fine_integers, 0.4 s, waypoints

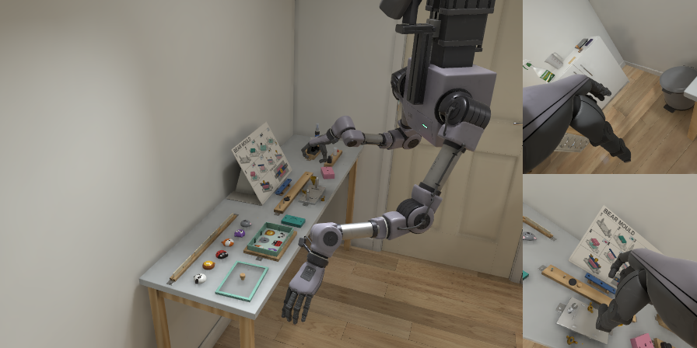R 359 -401 215, 13 -7 -99, 82 -55 15, 32, tips 15 12 114, 23 75 110, 5 43 75, -11 40 66, -27 38 60. L 590 425 118, 2 0 -100, -74 -67 -1, 96, tips 15 12 123, 26 -105 124, 5 -106 125, -16 -106 122, -40 -102 103. Base. Camera 813 1446 1048, -10 -90 -43, -99 12 -2
35916,-40082,21475,26638,14176,1297,3202,1539,1231,11357,2349,7540,11024,500,4326,7456,-1129,3995,6615,-2703,3755,5954,58993,42516,11756,-28636,12760,-242,9600,1502,1196,12309,2592,-10542,12444,500,-10618,12530,-1612,-10634,12168,-3972,-10202,10318,0,0,0

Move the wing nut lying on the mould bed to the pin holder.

36635,-43467,19087,29399,7152,1393,1732,1539,2122,10789,2206,6479,10785,500,4326,7356,-1161,3989,6657,-2674,3761,5945,59007,42482,11738,-28644,12765,-235,9600,1500,1195,12310,2592,-10540,12445,500,-10616,12531,-1612,-10634,12168,-3972,-10201,10319,3,4,-1
